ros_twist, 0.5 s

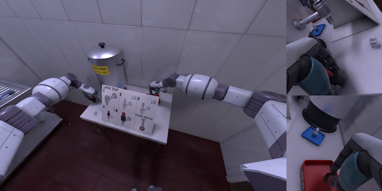R 732 -175 85, 7 7 -100, 70 71 10, 0, tips 22 43 153, 25 72 155, 9 55 80. L 773 376 37, 0 1 -100, 6 100 1, 32, tips 20 -31 153, 34 -84 154, 9 -84 154. Base. Camera 140 -10 721, 67 -8 -74, -12 -99 0

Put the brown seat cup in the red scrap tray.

right_twist: {linear: {x: 0.000, y: 0.000, z: -0.015}, angular: {x: 0.00, y: 0.00, z: 0.00}}
right_gripper: {position: 0.000}
right_thumb: {thumb_x: 0.000, thumb_y: 0.000, thumb_z: 0.000}
right_index: {index_x: 0.000, index_y: 0.000, index_z: 0.000}
right_middle: {middle_x: 0.000, middle_y: 0.000, middle_z: 0.000}
left_twist: {linear: {x: 0.000, y: 0.000, z: 0.000}, angular: {x: 0.00, y: 0.00, z: 0.00}}
left_gripper: {position: 0.017}
left_thumb: {thumb_x: 0.000, thumb_y: 0.000, thumb_z: 0.000}
left_index: {index_x: 0.000, index_y: 0.000, index_z: 0.000}
left_middle: {middle_x: 0.000, middle_y: 0.000, middle_z: 0.000}
cmd_vel: {linear: {x: 0.000, y: 0.000}, angular: {z: 0.000}}
